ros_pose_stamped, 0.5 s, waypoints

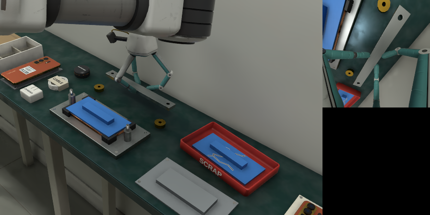R 605 10 18, 0 0 -100, 100 3 0, 34, tips 0 -25 167, 19 12 167, -19 12 167. Base. Camera -36 -615 623, 62 53 -58, 68 -73 6
pose: {position: {x: 0.6045, y: 0.0099, z: 0.0182}, orientation: {x: -0.696, y: -0.718, z: -0.002, w: 0.001}}
gripper: {position: 0.0337}
thumb: {thumb_x: 0.0000, thumb_y: -0.0248, thumb_z: 0.1666}
index: {index_x: 0.0188, index_y: 0.0120, index_z: 0.1666}
middle: {middle_x: -0.0193, middle_y: 0.0120, middle_z: 0.1667}
base: {forward: 0.0000, left: 0.0000, turn_left: 0.000}

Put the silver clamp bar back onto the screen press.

pose: {position: {x: 0.5119, y: 0.0076, z: 0.0607}, orientation: {x: -0.699, y: -0.715, z: -0.001, w: 0.001}}
gripper: {position: 0.0177}
thumb: {thumb_x: 0.0000, thumb_y: -0.0188, thumb_z: 0.1646}
index: {index_x: 0.0148, index_y: 0.0090, index_z: 0.1646}
middle: {middle_x: -0.0153, middle_y: 0.0090, middle_z: 0.1647}
base: {forward: 0.0001, left: 0.0001, turn_left: 0.000}
